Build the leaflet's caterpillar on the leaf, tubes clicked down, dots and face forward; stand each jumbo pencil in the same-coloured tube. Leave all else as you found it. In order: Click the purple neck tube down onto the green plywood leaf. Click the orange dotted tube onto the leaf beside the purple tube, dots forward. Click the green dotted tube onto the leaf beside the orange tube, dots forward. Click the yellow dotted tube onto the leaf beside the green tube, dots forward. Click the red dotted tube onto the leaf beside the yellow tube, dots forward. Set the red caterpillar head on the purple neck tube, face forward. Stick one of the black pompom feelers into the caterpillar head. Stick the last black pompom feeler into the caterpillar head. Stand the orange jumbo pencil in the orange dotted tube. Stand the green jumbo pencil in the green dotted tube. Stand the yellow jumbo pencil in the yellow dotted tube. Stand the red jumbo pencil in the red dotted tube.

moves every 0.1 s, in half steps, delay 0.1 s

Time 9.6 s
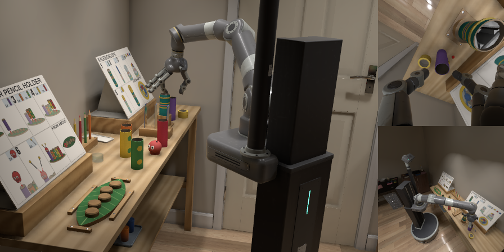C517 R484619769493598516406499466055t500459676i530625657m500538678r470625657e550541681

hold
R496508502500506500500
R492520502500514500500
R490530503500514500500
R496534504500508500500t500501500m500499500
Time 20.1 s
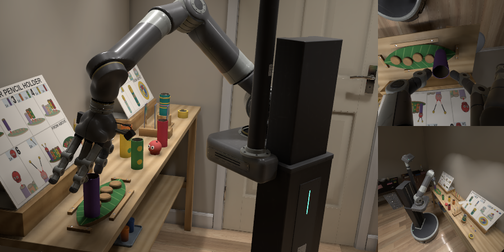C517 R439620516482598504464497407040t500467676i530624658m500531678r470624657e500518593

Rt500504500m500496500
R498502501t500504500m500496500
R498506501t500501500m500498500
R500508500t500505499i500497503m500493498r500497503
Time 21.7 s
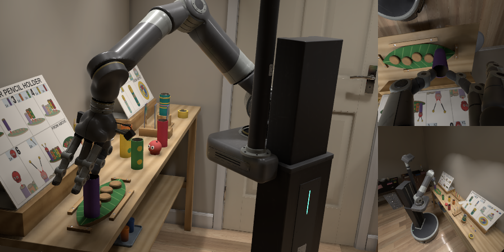C517 R439621516482598503464497407022t500478673i530610669m500522676r470603672e499518592

R501514502i500498501r500493504
R501504502t500503500m500491498
R501490502t500498501i500507496m500497499r500506497
R501474506t500489502i500512491m500508501r500517490
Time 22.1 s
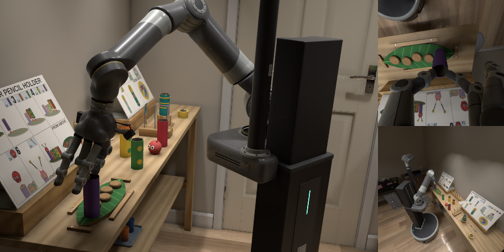C517 R439621516482598504464497407021t500477674i530608670m500521676r470597675e500518592

R501458520499502498500t500483502i500512491m500517502r500522486
R503454541499504498500t500484501i500512491m500517502r500516489
R501462575499508498500i500509493r500514489e536470549
R503472601498510496500
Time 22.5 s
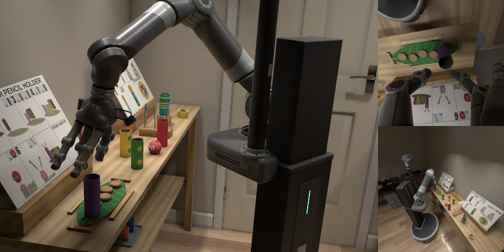C517 R439612526483599504461497408052t500462676i530622659m500537678r470619662e506512599

R503482614500512496500m500502500
R502488617500514496500
R504492616500514496500
R503494619500514496500
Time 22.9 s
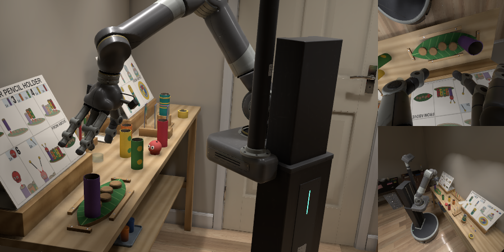C517 R440609551486599504452497412055t500460676i530623658m500538678r470624657e518506611

R502494617499514494500
R502496617499516494500e539490539
R503498619499516494500e537492538
R503500619498516496500e534494532
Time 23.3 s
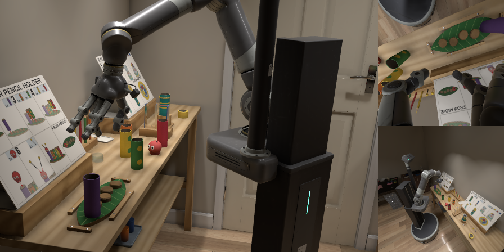C517 R440608578490599504443497418056t500460676i530623658m500538678r470624657e528503620

R504500616498516496500
R504502616499516494500
R502504617499516494500
R502504617498516496500
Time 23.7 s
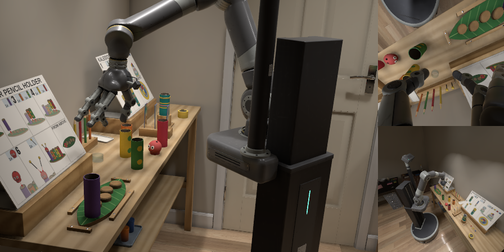C517 R441608604494600503433498426056t500460676i530623658m500538678r470624657e534502626

R502506617498516496500
R502508617498516496500
R502510617498516496500
R504512616498514496500
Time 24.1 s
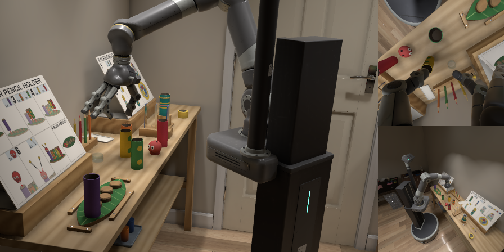C517 R441610630496600501425498434056t500460676i530623658m500538678r470624657e536504634

R504518616499512498500
R502526613499512498500e494528552
R501534602499512498500
R501542589499510498500
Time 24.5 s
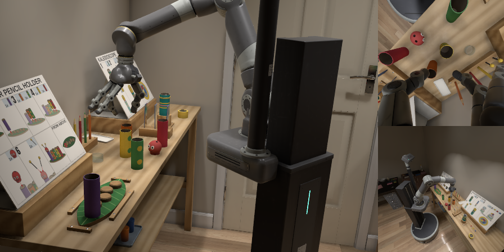C517 R442615654498600499419498442056t500460676i530623658m500538678r470624657e534510645

R501546560
R501546533502502499500
R502528513
hold
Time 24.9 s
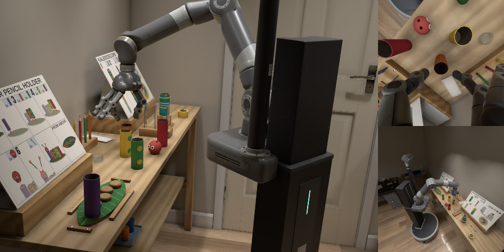C517 R442624664500600499417499444056t500459676i530623658m500538678r470624657e532515651

hold
R500500500
hold
R499508498
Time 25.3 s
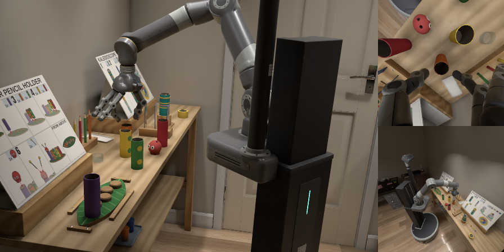C517 R442624664499600499417499444056t500459676i530623658m500538678r470624657e532515651

R496522497
R496534500
R497536499
R502532499t500505500m500495500
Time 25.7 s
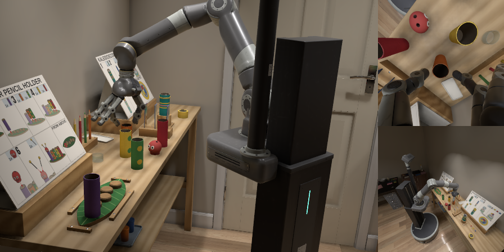C517 R441631663500600499417499444056t500459676i530623658m500538678r470624657e529518653

R500524500
R500518500m500495500
R500512500t500505500m500495500
R500508500t500505500m500495500
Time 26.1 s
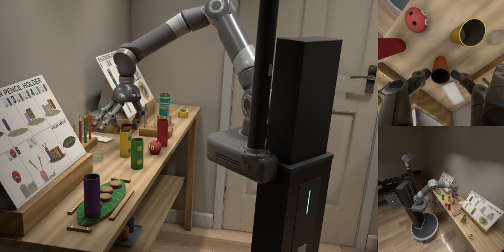C517 R441635663499600499417499444046t500464676i530623658m500533678r470624657e528519654

Rm500495500
Rt500499500m500495500
Rt500503499i500501499m500495498r500499501
Rt500507498i500497502m500489496r500494505
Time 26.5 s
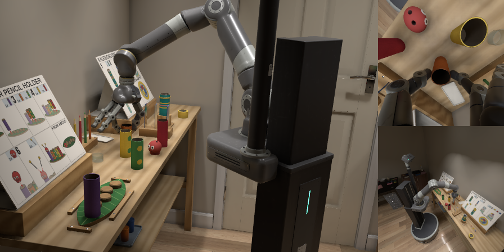C517 R441635663499600499417499444041t500465676i530623658m500530678r470624657e528519654

Rt500512497i500493506m500485495r500493506
Ri500491507r500492506
R500494500i500493505r500492506
R500488500i500494504m500485496r500492506
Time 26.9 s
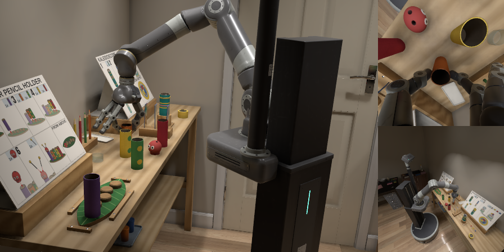C517 R441635663499600499417499444038t500467675i530613667m500529677r470616664e528519654

R500476500i500493505r500492505
R500464500i500492505r500492505
R501446497500504500500r500492505e516482488
R501426493500506500500i500498501r500492505e522476480
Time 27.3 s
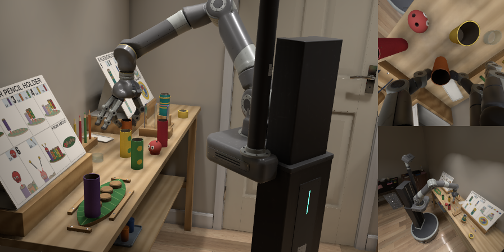C517 R441627663499600500417499445038t500467675i530604672m500529677r470606670e531516652

R500412478500508500500i500497501r500492505
R497404454499512498500i500497501r500492504
R497412430499516498500
R498430410500516500500i500495502
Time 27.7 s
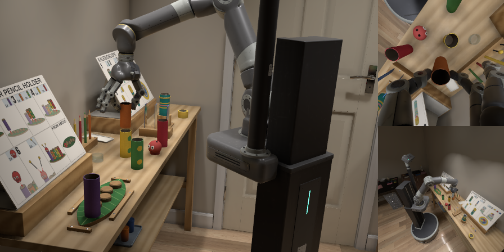C517 R441607654499600500412499452038t500467675i530601673m500529677r470597675e535508642

R497452394500516500500i500495502r500497501
R495468386499518498500i500494502
R495482382499518498500
R494492380499518498500
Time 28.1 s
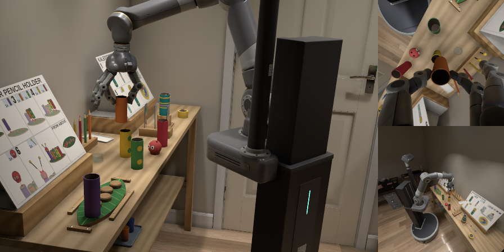C517 R440599629499600500406499465038t500467675i530595676m500528677r470594676e536502629

R497498381497520499500
R495504382498520501500
R497508381500520500500e480500477
R497512381500520500500
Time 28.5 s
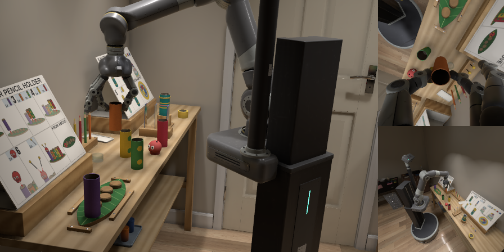C517 R439600602499600501402499480038t500467675i530594676m500528677r470594676e532501622

R496516384498520501500
R496516384498520501500
R496518384498518501500
R496524384498518501500
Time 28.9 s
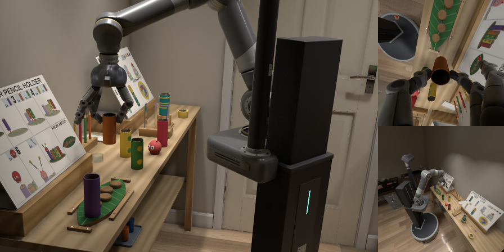C517 R439604576499600501400499495038t500467675i530594676m500528677r470594676e524503616

R496526384498518501500
R494528385498518501500
R495534386498516501500
R496540388498514501500
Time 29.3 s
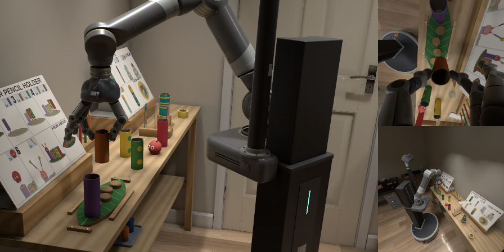C517 R438610550500600501400500509038t500467675i530594676m500528677r470594676e512509607

R499546398498514501500
R498554414499512503500e450536462
R498556436499508503500
R498552465498504501500
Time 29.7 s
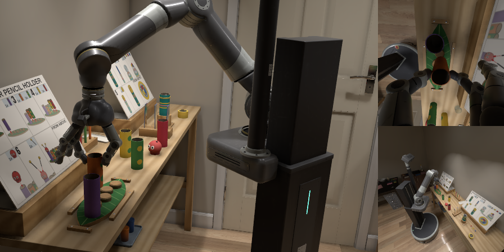C517 R437622531500600501402500518038t500467675i530594676m500528677r470594676e501517597

R499536485498502501500
R500516496
hold
hold
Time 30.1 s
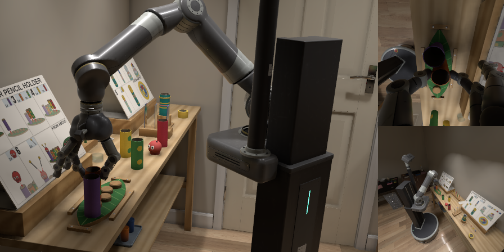C517 R437627529500600500402500519038t500467675i530594676m500528677r470594676e498519596

hold
hold
R503504501
R505510502498502501500
R503512501
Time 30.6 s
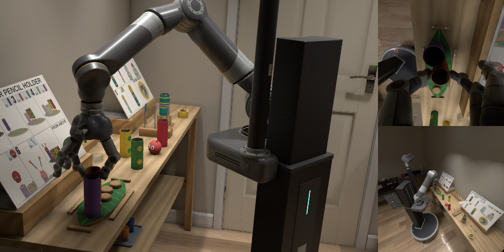C517 R438628529499600500402499519038t500467675i530594676m500528677r470594676e499519596

R501510502
R500510500
R500508500
R500504500
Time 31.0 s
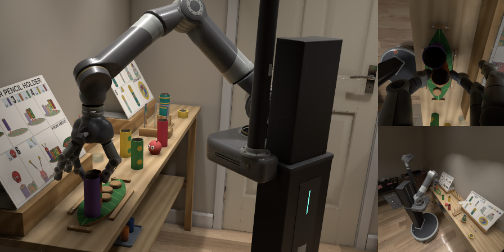C517 R438630529499600499402499520038t500467675i530594676m500528677r470594676e498519596

R500502500
hold
hold
hold
R500504500
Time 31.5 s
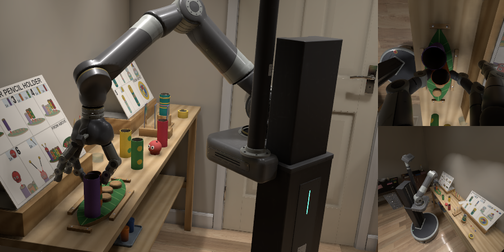C517 R438631529499600499402499520038t500467675i530594676m500528677r470594676e498519596

R500508500t500508498m500489497
R501508502t500503499m500496499
Rt500499500m500501500
Rt500498500m500502500
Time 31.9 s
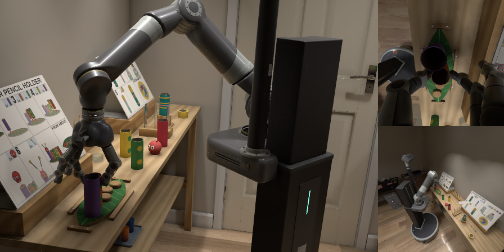C517 R438632529499600500402499520040t500467675i530594676m500530678r470594676e497520596

Rt500497500m500502500
hold
Rt500498500i500504498m500502500r500504498
Rt500499500i500509496r500509496
Ri500519490m500502500r500519490
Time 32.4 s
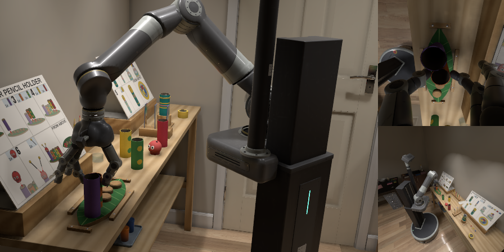C517 R438632529499600499402499520045t500464675i530596675m500532678r470596676e497520596

R500498500i500517490r500520488
R500494500i500515490m500501500r500516489
R500482500i500512491r500512490
R500472500t500503500i500511491m500496500r500510492
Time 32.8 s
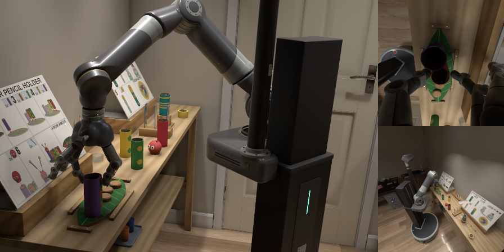C517 R438631529499600499402499520047t500464675i530615664m500534678r470617663e498519596

R500468500501500502500t500504500i500508494
R501470502502500504500m500496500
R501482502502500504500t500504500m500496500
Rt500504500m500496500
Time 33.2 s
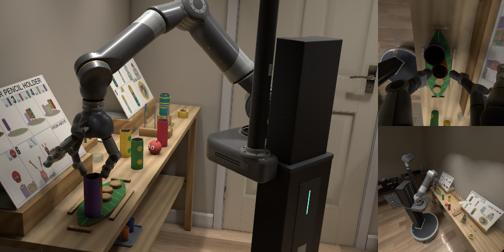C517 R438624529497600500402497520039t500467675i530625657m500530678r470625656e501516596

R500502500m500496500
R500504500t500504500
R500508500t500502500i500499501m500497499r500499501
R500510500i500499500m500499500r500499500
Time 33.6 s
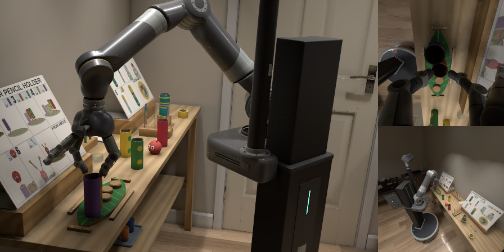C517 R438625529497600500402497520032t500471675i530625657m500526678r470625657e501517596

R500510500t500502500i500499501m500495499r500499501
R500510500t500506499i500494505m500490498r500496503
R498514501t500509497i500492506m500485495r500494505
R498518501t500509497m500485495r500491507
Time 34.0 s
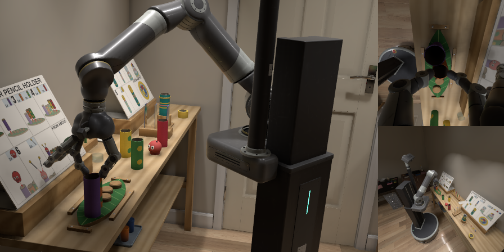C517 R438626529497600500402497520027t500473675i530622660m500523677r470621660e500517596

R499520503t500508498i500492506m500488496r500492506
R501520502t500505500i500492505m500490498r500492506
Rt500504500i500492505m500491498r500492505
Ri500492505r500492505
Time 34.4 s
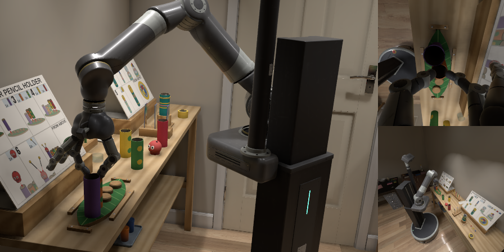C517 R437626529497600500402497520021t500476673i530611667m500521676r470612667e500517596

Rt500502500i500492505m500492498r500493504
Rt500501501i500493504m500494499r500492504
Rt500500501i500493504m500496499
R501512502i500494503m500497500r500495502
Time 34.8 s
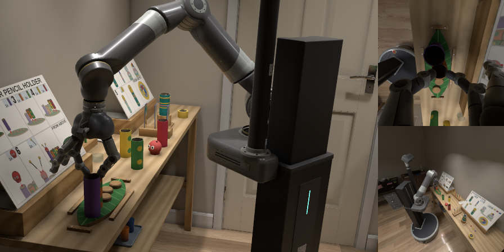C517 R438626529497600500402497520021t500476673i530602672m500521676r470602673e500517596

R501504502t500499501i500497502
R500488500t500495502i500506497m500502501r500505497
R502470504500498500500t500488502i500518489m500511501r500515491
R507452519500488500500t500484501i500522486m500517501r500522486
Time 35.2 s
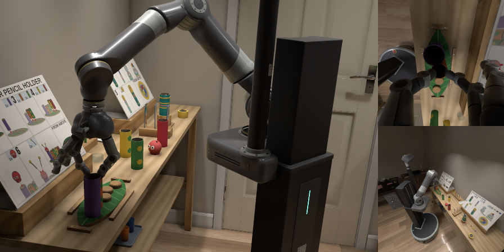C517 R437624529497600500402497520024t500474675i530602673m500521677r470601673e502516596

R511446541500476500500t500487501i500519487m500516501r500520486e533474535
R518452567500462500500i500511491r500513490
R525462590500450500500m500504500
R529472599499444498500t500498500i500503497
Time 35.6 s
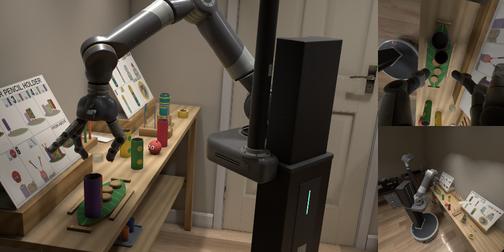C517 R440614540496600499400496497054t500461676i530622659m500538678r470623658e512508606

R527478600501440497500
R525484599503438496500
R526488598503436496500e550484547
R526490598501436497500i500504496e550488547
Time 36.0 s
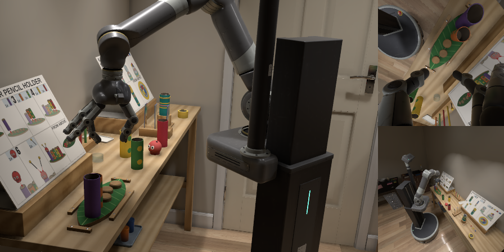C517 R446609563497600498412497452056t500459676i530622659m500538678r470624657e525503617

R526492598502436499500e550490542
R526496598502436499500
R526500598501438497500
R527506600503440496500i500503498
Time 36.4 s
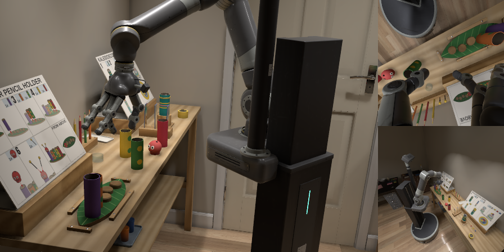C517 R452608584498600498446497416056t500459676i530622659m500538678r470624657e537501627

R527514600504442498500
R526528592502450499500
R522542581502458499500
R514552556502470499500
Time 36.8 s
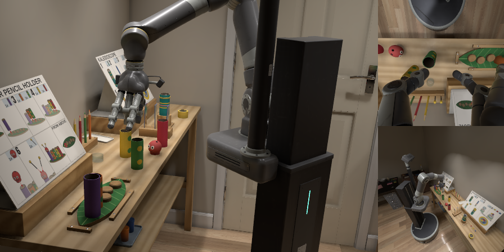C517 R458612605499600498486498401056t500459676i530624657m500538678r470624657e544503637

R507550528502484499500
R502530508502492499500
hold
R500500500
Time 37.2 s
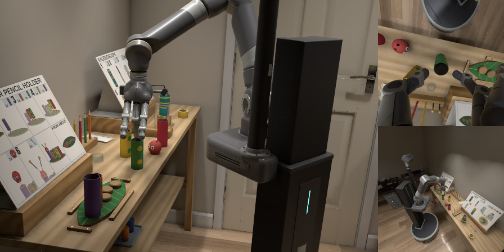C517 R459621611500600499498499400056t500459676i530625657m500538678r470624657e542506641

hold
R500502500
R499514498
R497528499
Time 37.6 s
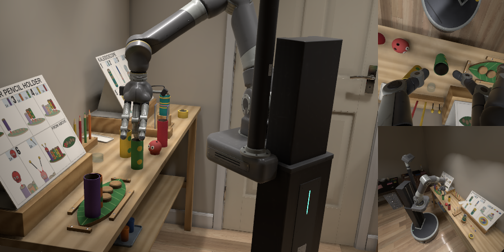C517 R459621611500600499498499400056t500459676i530625657m500538678r470624657e541506641

R496536500
R499536498t500504500m500496500
R502530499t500505500m500495500
R500522500t500505500
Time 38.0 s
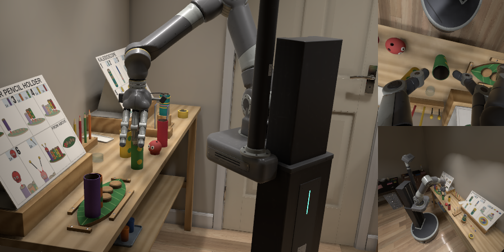C517 R459629611501600499498499400053t500460676i530625657m500537678r470624657e536508643

R500514500t500505500m500495500
R500510500t500505500m500495500
Rt500505500m500495500
Rt500505500m500495500
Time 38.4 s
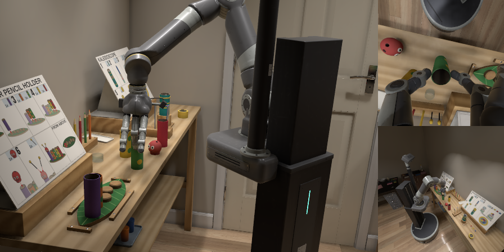C517 R459632611500600499498499400042t500466676i530625657m500531678r470624657e535509644

Rt500502499m500497499
Rt500505498i500496504m500491497r500496503
Rt500509497i500493506m500485495r500493506
Rt500510497i500493506m500484495r500493506
